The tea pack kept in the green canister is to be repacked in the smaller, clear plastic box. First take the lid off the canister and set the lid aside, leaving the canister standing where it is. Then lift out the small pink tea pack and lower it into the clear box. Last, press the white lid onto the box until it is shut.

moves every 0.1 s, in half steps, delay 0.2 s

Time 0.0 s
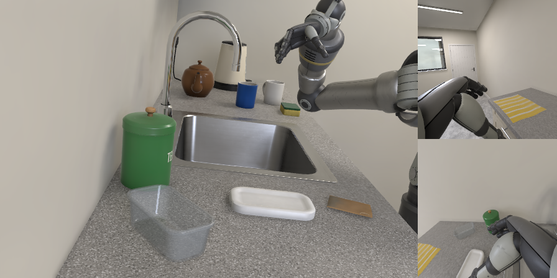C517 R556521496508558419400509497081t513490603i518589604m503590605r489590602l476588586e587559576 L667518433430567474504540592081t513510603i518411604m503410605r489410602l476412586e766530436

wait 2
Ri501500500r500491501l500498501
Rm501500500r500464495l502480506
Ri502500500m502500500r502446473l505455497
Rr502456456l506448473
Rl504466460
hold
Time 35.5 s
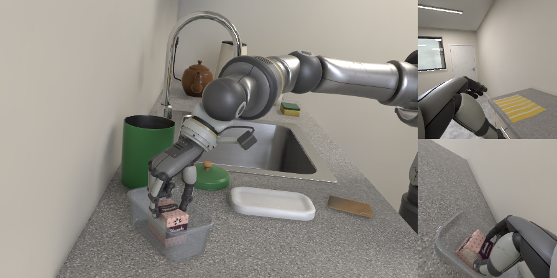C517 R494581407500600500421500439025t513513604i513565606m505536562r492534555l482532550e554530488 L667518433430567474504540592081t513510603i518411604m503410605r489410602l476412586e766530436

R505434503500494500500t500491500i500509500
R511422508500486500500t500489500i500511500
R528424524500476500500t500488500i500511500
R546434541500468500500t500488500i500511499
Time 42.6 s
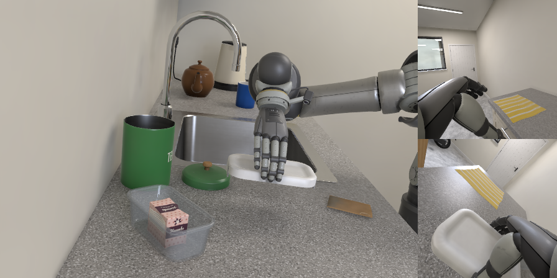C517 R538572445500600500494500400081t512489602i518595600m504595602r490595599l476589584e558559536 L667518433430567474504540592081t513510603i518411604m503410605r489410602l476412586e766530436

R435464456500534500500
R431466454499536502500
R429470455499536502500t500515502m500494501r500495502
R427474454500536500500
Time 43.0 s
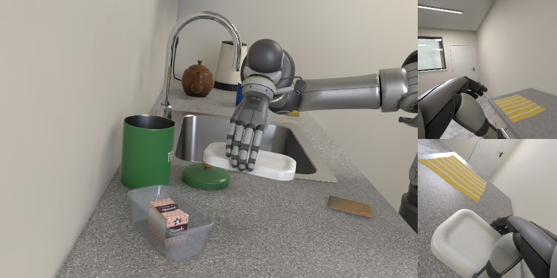C517 R524565436500600500470500405081t512489602i518595600m504595602r490595599l476589584e553551526 L667518433430567474504540592081t513510603i518411604m503410605r489410602l476412586e766530436

R428478452500536500500
R426480452499536502500
R426484452501536503500
R426490452500536500500
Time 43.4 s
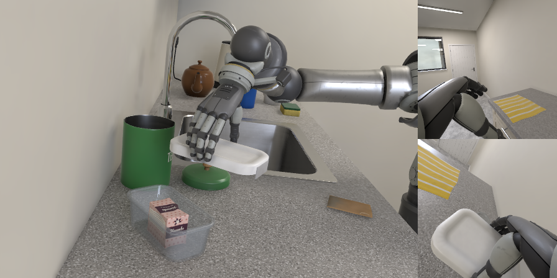C517 R508559426501600500446500416081t513489602i518595600m504595602r490595599l476589584e551540513 L667518433430567474504540592081t513510603i518411604m503410605r489410602l476412586e766530436

R426496452500536500500
R430498453499534502500
R441500462501524503500
R456500472499516502500t499514502i499487504r500494502
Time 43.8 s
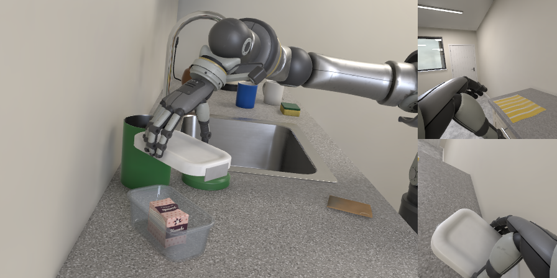C517 R493558415501600500425501433081t513489602i518595600m504595602r490595599l476589584e552527496 L667518433430567474504540592081t513510603i518411604m503410605r489410602l476412586e766530436

R476500485499508502500
R492502494
hold
R500500500
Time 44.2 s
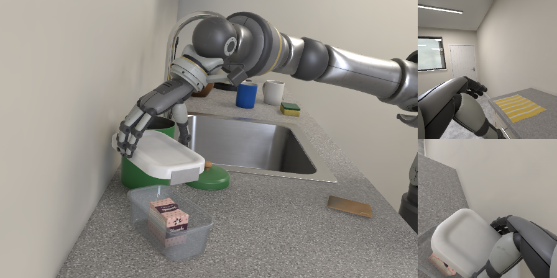C517 R487558412500600500421500439081t513489602i518595600m504595602r490595600l476589584e556523485 L667518433430567474504540592081t513510603i518411604m503410605r489410602l476412586e766530436

R503502499
R508516493502500496500
R516530488504500493500
R523542483505500491500
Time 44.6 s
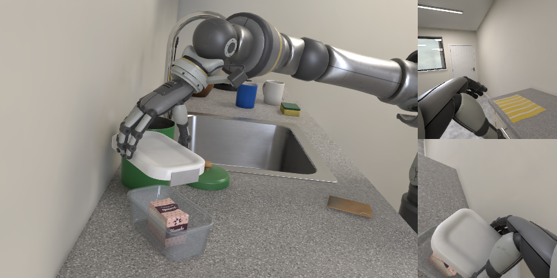C517 R487559411501600500421501439081t513489602i518595600m504595602r490595600l476589584e556523485 L667518433430567474504540592081t513510603i518411604m503410605r489410602l476412586e766530436

R524548481506500489500t497514502
R520548484505500491500
R516546488503500495500
R507536495
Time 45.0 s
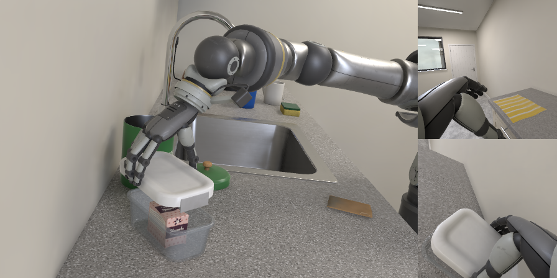C517 R492569407507600504421509439081t513489602i518595600m504595602r490595600l476589584e557525480 L667518433430567474504540592081t513510603i518411604m503410605r489410602l476412586e766530436

R503524499
R500518500
R500514500
R500508500
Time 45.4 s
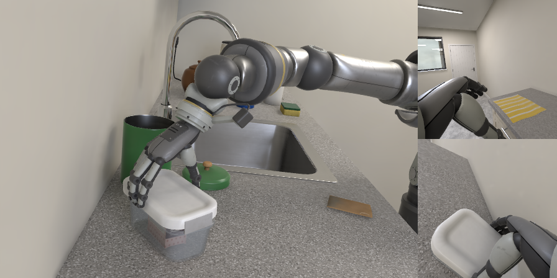C517 R493575407508600505421510439081t512489602i518595601m504595602r490595600l476589584e557527480 L667518433430567474504540592081t513510603i518411604m503410605r489410602l476412586e766530436

R501504503
R503502504
R503500504
R504500502
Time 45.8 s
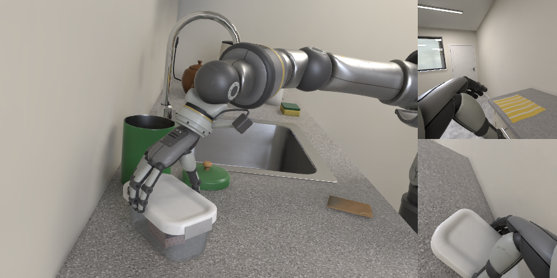C517 R494576407508600505421510439081t512489602i518595601m504595602r490595600l476589584e557527481 L667518433430567474504540592081t513510603i518411604m503410605r489410602l476412586e766530436

R504502502496500503500
R504502502494500506500e489510528
R503502504494500506500
R501504503496500507500t499513502i500487504m499494501r500494502
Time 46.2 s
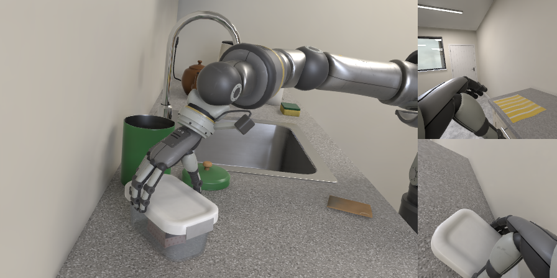C517 R494577407506600503421507439081t512489602i518595601m504595602r490595600l476589584e555528485 L667518433430567474504540592081t513510603i518411604m503410605r489410602l476412586e766530436

R502504501496500507500
R503502499495500504500
hold
R500500500
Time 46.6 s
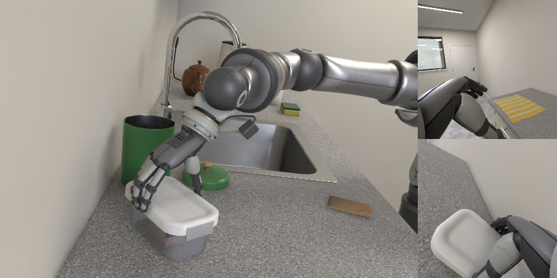C517 R494577408502600499421501439081t512489602i518594601m503595602r490594600l476589584e554529489 L667518433430567474504539592081t513510603i518411604m503410605r489410602l476412586e766530436

hold
hold
hold
R500502500
R500506500
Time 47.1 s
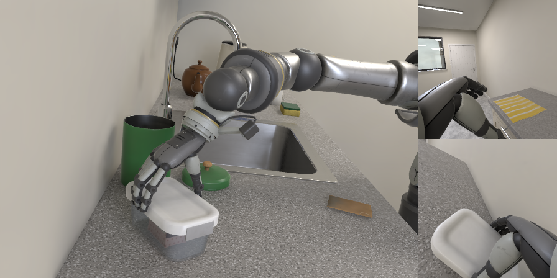C517 R494578408502600499421501439081t513489602i518594601m503594602r490594600l476589584e554529489 L667518433430567474504540592081t513510603i518411604m503410605r489410602l476412586e766530436

R500510500
R500510500
R500510500
R500514500t497513502m501495502
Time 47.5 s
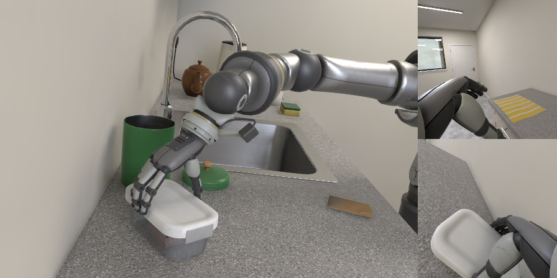C517 R494579407502600499421501439081t513489602i518594601m503594602r490594600l476589584e554530489 L667518433430567474504540592081t513510603i518411604m503410605r489410602l476412586e766530436

R500518500
R499522502
R499526502
R499528502
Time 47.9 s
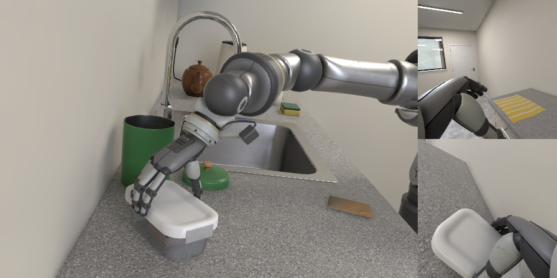C517 R494580407501600498421500439081t512488602i517595601m503595602r490594600l476589584e554530489 L668518433430567474504540592081t513510603i518411604m503410605r489410602l476412586e766530437

R499532502t501519503i500489504m500495501r500497501
R499534502
R498536504
R496540503
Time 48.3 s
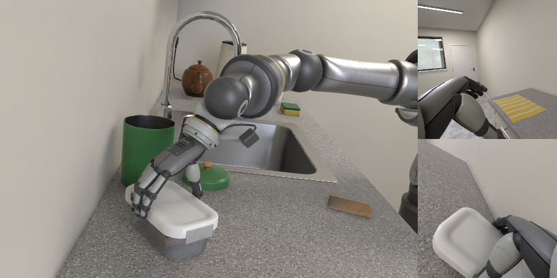C517 R495581407501600498421499439081t511489602i517596600m503595602r489595599l476590584e554530489 L668518433430567474504540592081t513510603i518411604m503410605r489410602l476412586e766530437

R497540501
R496506495501500498500 L492504494
hold
hold
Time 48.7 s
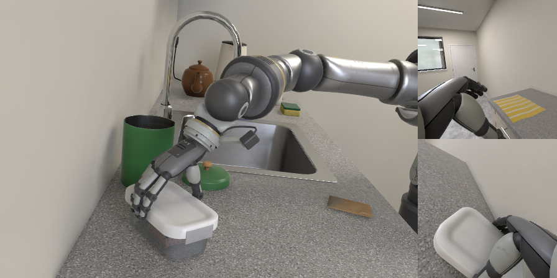C517 R495581407500600497421499439081t512489602i517596600m503595602r489595599l476590584e554530489 L668518433430567474504540592081t513510603i518411604m503410605r489410602l476412586e766531436

L501494503
hold
hold
Rt498518503r500497501
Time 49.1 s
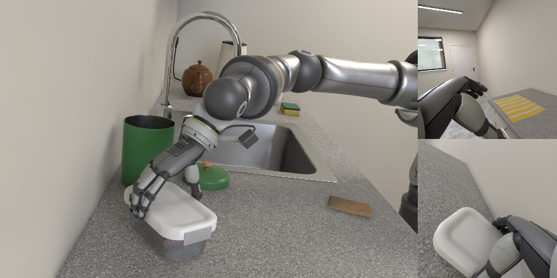C517 R494581407501600497421499439081t513490602i517597600m503595602r489595599l476590584e554530489 L667518433430567474504540592081t513510603i518411604m503410605r489410602l476412586e766530436

R498502499500500500500
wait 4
Rt499509502i500494502m500497500r500499501
Rt500501500i500500501m499500500r500500501
Rt500499500i500501500m500501500r500501500l500501500
Rt500499500m500501500r500500499l500501499
Rt500499499i500499499m500501499r500501498l500502499
Ri500500499m500501498
Rt500496497i500504496m500505496r500505496l500505496
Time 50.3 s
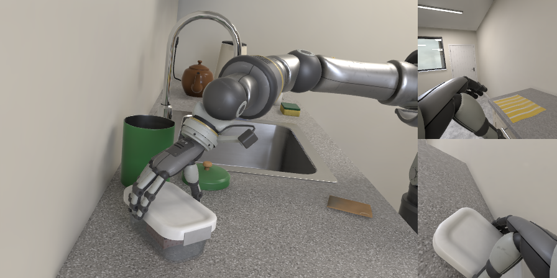C517 R494581406501600497421498439081t512486601i517599599m503597602r489596599l476591584e554530489 L667518433430567474504540592081t513510603i518411604m503410605r489410602l476412586e766530436

Rt501489494i500509493m500508494r500508495l500508493
Rt500489495i500507495m500507496
Rt498493496i500503498
Rt500497498i500499502l499503497
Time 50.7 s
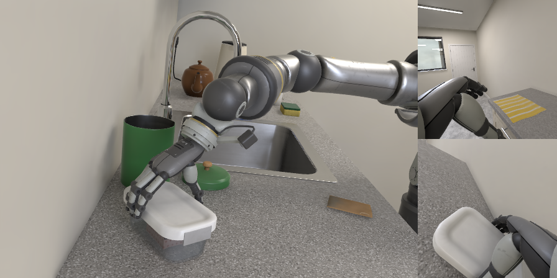C517 R494581407501600497421499439081t513477597i517606593m503603596r489604594l476598578e554530489 L667518433430567474504540592081t513510603i518411604m503410605r489410602l476412586e766530436

Ri500498502
Rt501499499
Rl500501499
R502492501
R501478503502500501500
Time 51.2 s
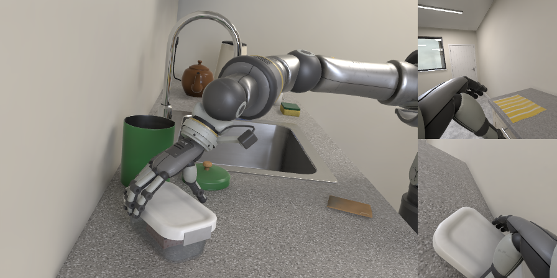C517 R494581406501600497421499439081t513475594i517604595m503605596r489605593l475600576e554530489 L667518433430567474504540592081t513510603i518411604m503410605r489410602l476412586e766530436

R503460504
R510440507498500504500
R521430516493500510500
R532426526485500519500
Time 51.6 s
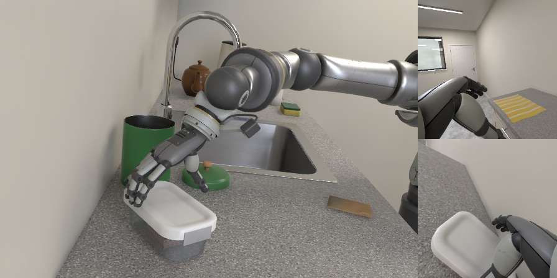C517 R495573407499600497421498439081t513475594i517604595m503605596r489605593l476601575e553529492 L667518433430567474504540592081t513510603i518411604m503410605r489410602l476412586e766530436

R543428534480500525500
R552434539479500527500
R552442539481500526500
R547450534482500525500
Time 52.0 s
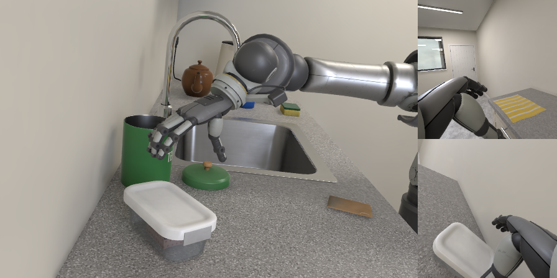C517 R503557414483597484423476441081t513475594i517604595m503605596r489605593l476601575e551537509 L667518433430567474504540592081t513510603i518411604m503410605r489410602l476412586e766530436

R540460528485500519500
R532470521491500513500e503516533
R520482513494500508500
R509494505
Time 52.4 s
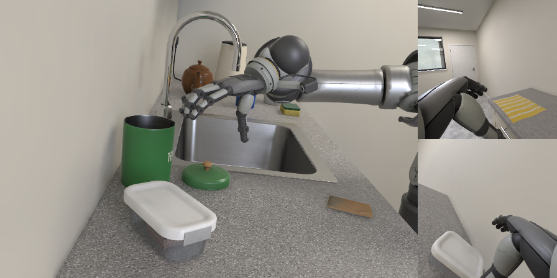C517 R511548420468591473428459445081t513475594i517604595m503605596r489605593l476601575e551544519 L667518433430567474504540592081t513510603i518411604m503410605r489410602l476412586e766530436

hold
hold
hold
R500500500
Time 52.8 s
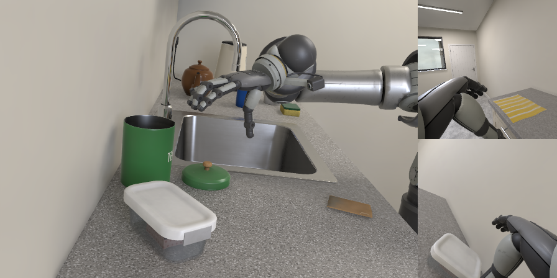C517 R512547421467590472428457445081t513475594i517604595m503605596r489605593l476601575e552544520 L667518433430567474504540592081t513510603i518411604m503410605r489410602l476412586e766530436

hold
hold
hold
hold
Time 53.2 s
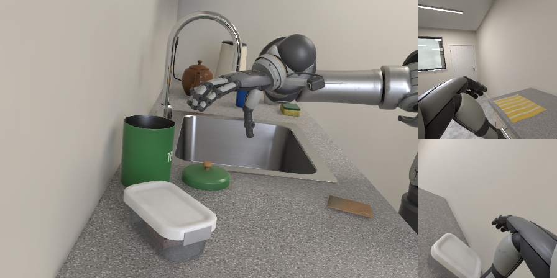C517 R512547421467590472428457445081t513475594i517604595m503605596r489605593l476601575e552544520 L667518433430567474504540592081t513510603i518411604m503410605r489410602l476412586e766530436

hold
hold
hold
hold
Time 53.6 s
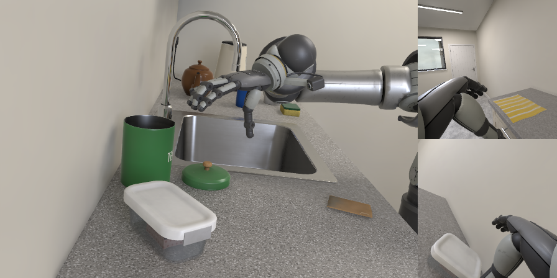C517 R512547421467590472428457445081t513475594i517604595m503605596r489605593l476601575e552544520 L667518433430567474504540592081t513510603i518411604m503410605r489410602l476412586e766530436

done
